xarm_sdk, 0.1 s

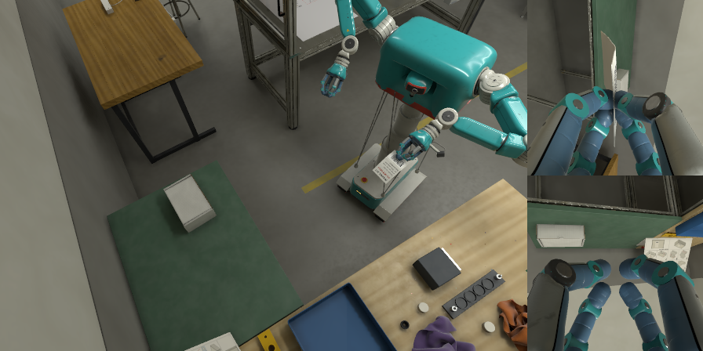R 468 -221 344, 76 14 -64, 38 70 60, 15, tips 0 -14 123, 14 0 123, 0 15 123, -15 0 123. L 529 196 334, 90 -17 -40, 41 65 64, 0, tips 0 6 123, 6 0 123, 0 -6 123, -6 0 123. Base. Camera 1308 409 1396, -29 -43 -86, -73 68 -9
right.set_servo_cartesian([467.8, -221.4, 344.5, 136.5, 28.5, 127.0])
right.set_gripper_position(104)
right.move_thumb(0.0, -14.2, 122.9)
right.move_index(14.1, 0.0, 123.2)
right.move_middle(0.0, 14.5, 122.9)
right.move_ring(-14.7, 0.0, 123.2)
left.set_servo_cartesian([529.4, 196.0, 334.3, 121.8, 41.0, 101.2])
left.set_gripper_position(0)
left.move_thumb(0.0, 5.6, 122.8)
left.move_index(6.2, 0.0, 123.0)
left.move_middle(0.0, -6.0, 123.4)
left.move_ring(-6.3, 0.0, 122.5)
base.move(0.0, 0.0, 0.0)

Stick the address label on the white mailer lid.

right.set_servo_cartesian([467.8, -221.7, 344.5, 136.5, 28.5, 127.0])
right.set_gripper_position(108)
right.move_thumb(0.0, -14.3, 122.9)
right.move_index(14.2, 0.0, 123.2)
right.move_middle(0.0, 15.2, 123.4)
right.move_ring(-15.0, 0.0, 123.4)
left.set_servo_cartesian([529.7, 196.0, 333.9, 121.9, 40.9, 101.2])
left.move_thumb(0.0, -12.4, 109.8)
left.move_index(-14.8, -1.0, 109.0)
left.move_middle(0.0, 17.0, 107.4)
left.move_ring(16.6, 0.0, 105.2)
base.move(-0.1, 0.0, 0.0)
